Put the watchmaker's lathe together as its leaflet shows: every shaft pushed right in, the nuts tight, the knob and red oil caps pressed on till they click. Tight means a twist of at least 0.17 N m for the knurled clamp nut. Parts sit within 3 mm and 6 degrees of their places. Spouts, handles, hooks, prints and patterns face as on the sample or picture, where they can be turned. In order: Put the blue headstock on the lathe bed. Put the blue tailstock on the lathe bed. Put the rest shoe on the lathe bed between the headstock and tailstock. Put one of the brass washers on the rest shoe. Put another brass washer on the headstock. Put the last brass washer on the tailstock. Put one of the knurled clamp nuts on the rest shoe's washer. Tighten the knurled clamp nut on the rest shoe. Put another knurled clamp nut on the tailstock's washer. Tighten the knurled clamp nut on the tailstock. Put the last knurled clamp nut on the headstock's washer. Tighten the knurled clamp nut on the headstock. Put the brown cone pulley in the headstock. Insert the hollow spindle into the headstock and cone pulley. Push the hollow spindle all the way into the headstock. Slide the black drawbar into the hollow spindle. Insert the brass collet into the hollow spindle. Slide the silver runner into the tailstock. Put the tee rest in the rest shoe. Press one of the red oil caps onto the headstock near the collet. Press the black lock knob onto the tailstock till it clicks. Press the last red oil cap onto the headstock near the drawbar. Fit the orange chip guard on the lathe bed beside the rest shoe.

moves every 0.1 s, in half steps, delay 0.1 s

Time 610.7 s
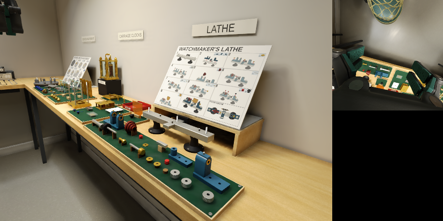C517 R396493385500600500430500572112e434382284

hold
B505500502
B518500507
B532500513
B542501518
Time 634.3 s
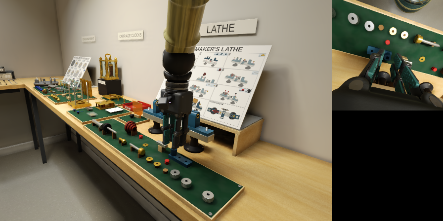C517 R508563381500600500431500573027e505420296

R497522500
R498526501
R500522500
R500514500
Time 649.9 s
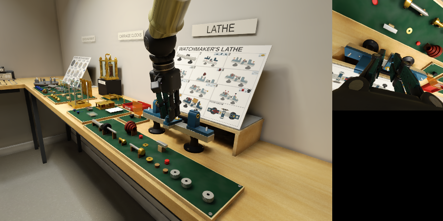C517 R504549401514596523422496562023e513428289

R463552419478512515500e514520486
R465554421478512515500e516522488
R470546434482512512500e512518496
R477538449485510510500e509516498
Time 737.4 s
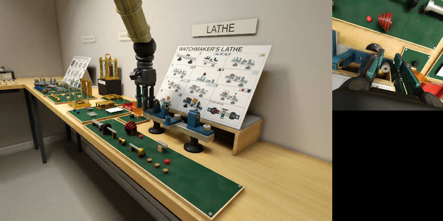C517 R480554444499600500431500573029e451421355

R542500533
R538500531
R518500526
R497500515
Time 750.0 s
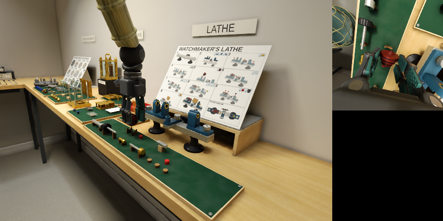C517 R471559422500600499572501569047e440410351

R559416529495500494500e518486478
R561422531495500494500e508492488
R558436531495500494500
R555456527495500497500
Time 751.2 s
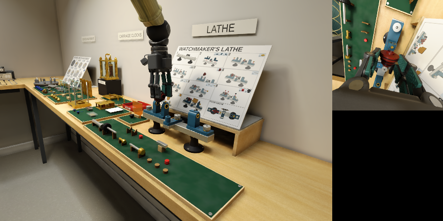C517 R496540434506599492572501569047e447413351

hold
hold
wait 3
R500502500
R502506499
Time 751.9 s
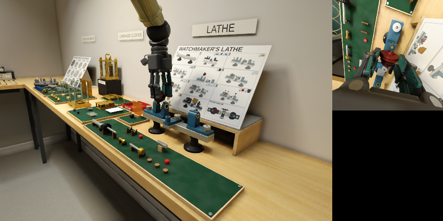C517 R496540434506599492572501569047e447413351

R502508499
R500508500
R498506501
hold
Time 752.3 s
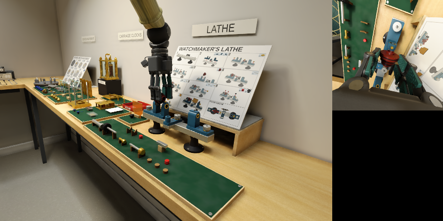C517 R496542434506599492572501569047e447414352

R498500501
R498500501
hold
R498502501504500502500
R500506500505502503500
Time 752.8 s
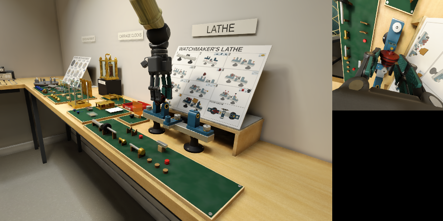C517 R496542434506599492572501569047e447415352

R500508500505502506500
R500508500505500506500
R500508500505500503500
R499506498504500502500
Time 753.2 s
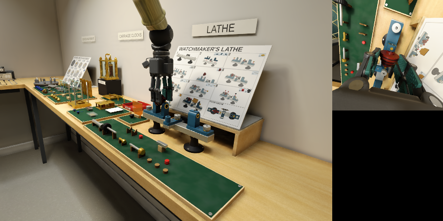C517 R497544434502600496573501569047e451414350

R499504498502500503500
R500504500502500503500
R500506500
R500506500501500502500
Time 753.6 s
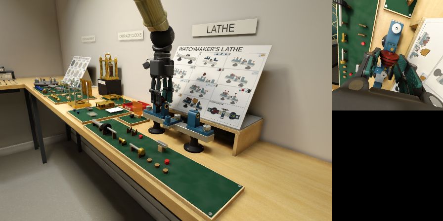C517 R497545434500600498573501569047e454414349

R500506500501500502500
R500508500503500500500
R500512500
R501514502500500500500
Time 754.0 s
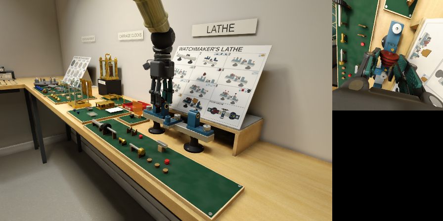C517 R497546434500600500573500569047e455415349

R500510500
R499504498
hold
hold
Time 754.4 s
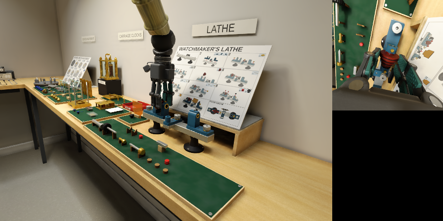C517 R497548434500600500572500569047e455416349

R500500500
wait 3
R500500500500500500512
hold
hold
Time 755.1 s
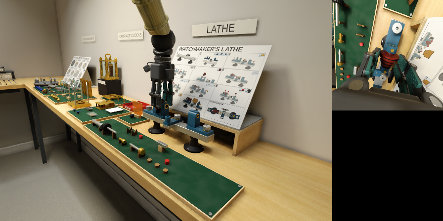C517 R497548434499600500573501569047e456416349

hold
R500496500
R499486498
R499474498
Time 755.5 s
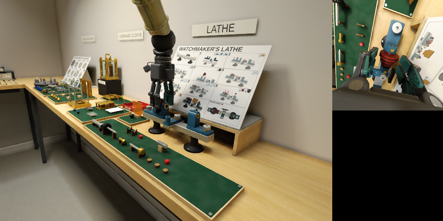C517 R497548434499600500573501569059e456416349

R496460498
R486458498
R463466499
R442480498500500500473
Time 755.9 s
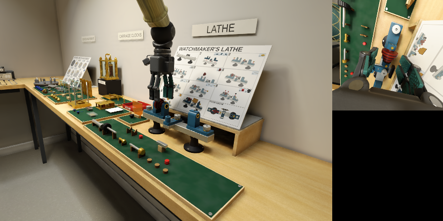C517 R496541434499600500573500569059e453411347

R429490498
R423502497
R421518497e462490507
R419534495e476498509
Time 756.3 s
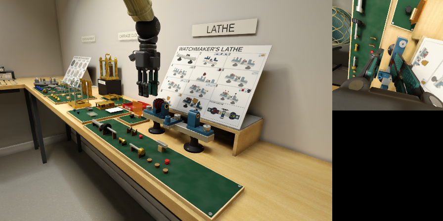C517 R481538433500600500573500569032e443406346

R417546495e488504510
R412550496e490508513
R409552496e491514515
R411552497e500518516
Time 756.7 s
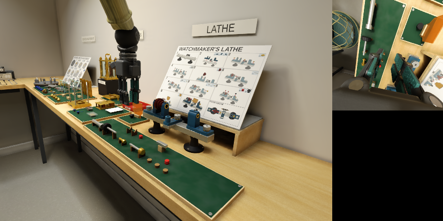C517 R462547432500600500573500569032e439406349

R412552496e501520517
R422548496e499518518
R435538498e489516519
R452528497e484512515
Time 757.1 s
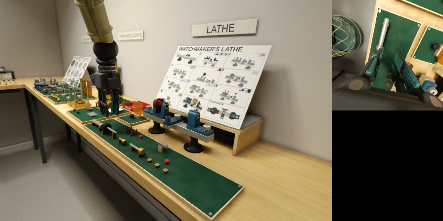C517 R444559432500600500573500569032e437410353

R468518498e493510508
R480510498e505506503
R492506499e513504500
R494502499e513504500
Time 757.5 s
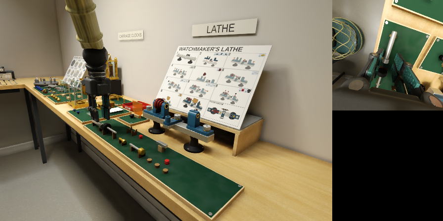C517 R436563431500600500573500569032e436413355

Re507502499
hold
hold
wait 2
R500500500
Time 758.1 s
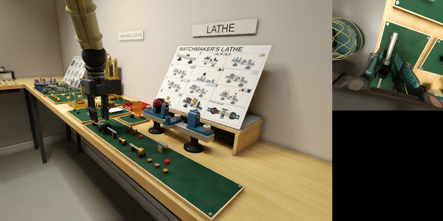C517 R435564431500600500573500569032e437413355

hold
R500510500
R500520500
R501526502
R501524502
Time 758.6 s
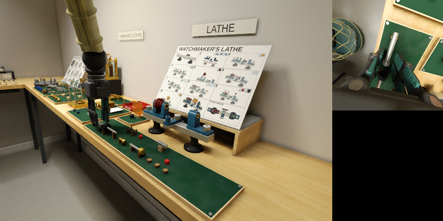C517 R435567431500600500573501569032e437414356

R500518500
R499510498
hold
hold
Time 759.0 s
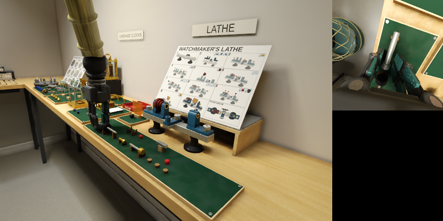C517 R435570431500600500573501569032e437417358

R500500500500500500468
hold
hold
hold
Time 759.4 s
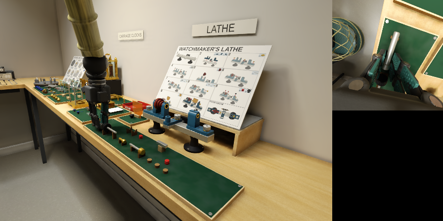C517 R435570431500600500573500569021e437417358

R500494500
R500484500
R507470499
R523454494
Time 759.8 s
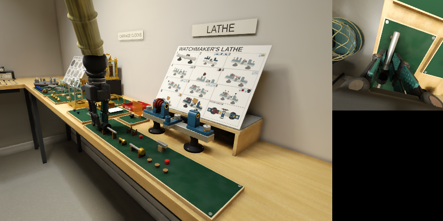C517 R435568431500600500573501569021e437416358

R539448492
R550456488e539478466
R563466486
R582470483
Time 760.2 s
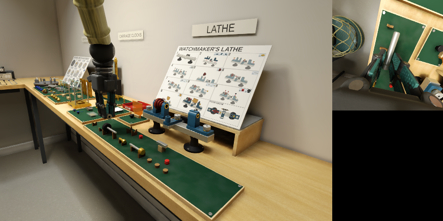C517 R444558429499600500573500569021e442410351

R593468482
R597466481e560492460
R599466480e560494457
R599468480e556496458
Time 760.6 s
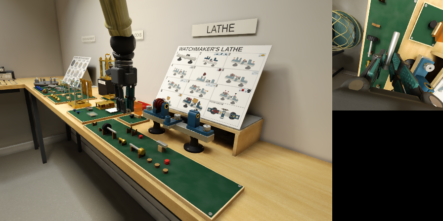C517 R465551425499600500572501569021e454408343

R598466478e552496459
R596464479e548498461
R597466481e547500463
R599470480e547504465
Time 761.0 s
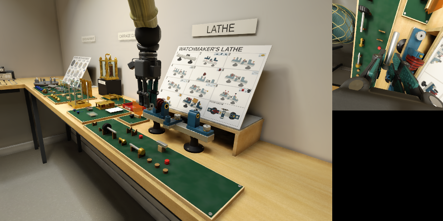C517 R487544420499600500573501569021e466407333

R596474479e545508467
R587480481e542512472
R571488487e533512481
R549496491e522512490
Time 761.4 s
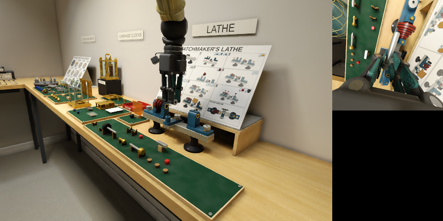C517 R507539416499600500573501569021e477409325

R532510495e516514500
R519528495499500498500e512518508
R510536497e510520512
R506532501e509516511
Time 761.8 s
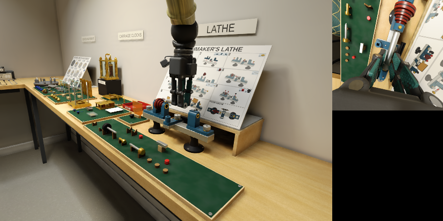C517 R514543414499600499573501569021e481412324

R503522500
R500512500
R500504500
R500500500
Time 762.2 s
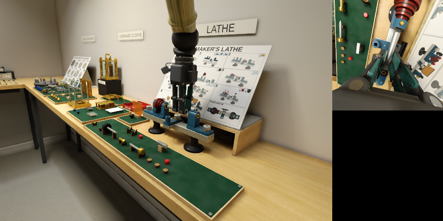C517 R515547415500600499573501569021e483415326

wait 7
R495498504
R492500506
R491500507
R492498509
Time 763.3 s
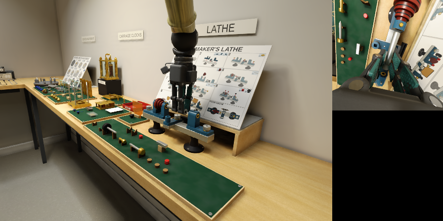C517 R514548415500600499573501569021e482415327

R493498508
R492500506
R491498507
R492498509
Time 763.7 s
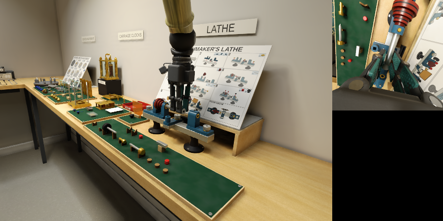C517 R513548417500600499573501569021e481415328

R490498510
R489500509
R489500509
R489498509
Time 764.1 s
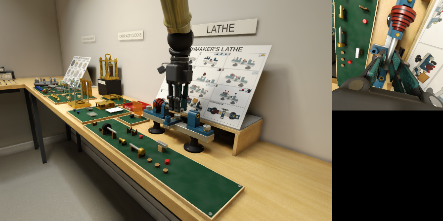C517 R511548419500600499573501569021e480415330

R490498510
R492500509
R491500507
R491500507
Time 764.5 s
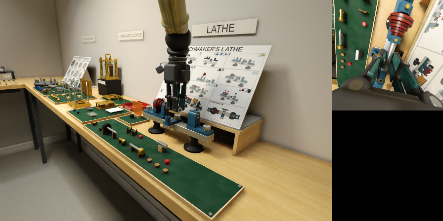C517 R510548420500600499572501569021e479416331

R489498509
R489498509
R490500510
R489500509
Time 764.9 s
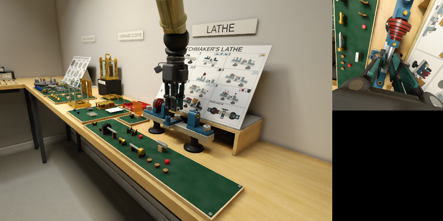C517 R508548422500600499573501569021e478416332

R489500509
R491498507e501504502
Re504506499
R498500501
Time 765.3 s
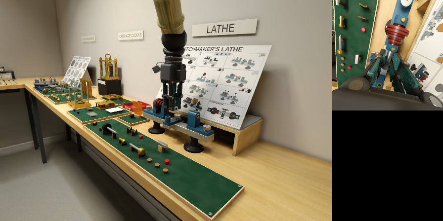C517 R506548424500600499573501569021e477416334

hold
hold
R498500501500500500510
R498500501500500500507
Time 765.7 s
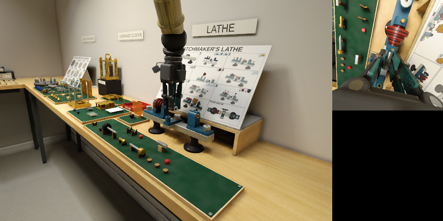C517 R506548424500600499573501569021e477417333

hold
hold
R502500496
R508500491
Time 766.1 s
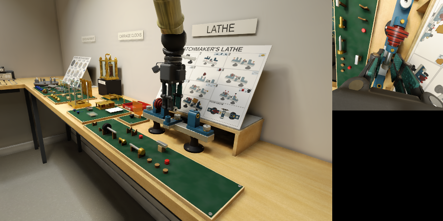C517 R506548424500600499573501569028e477417333

R516500485
R521502478
R521502475
R517500479
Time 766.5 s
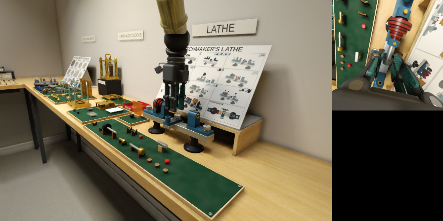C517 R509548421500600499573501569028e479416331

R512500486
R505500493
R503500498
R502500499499500498472
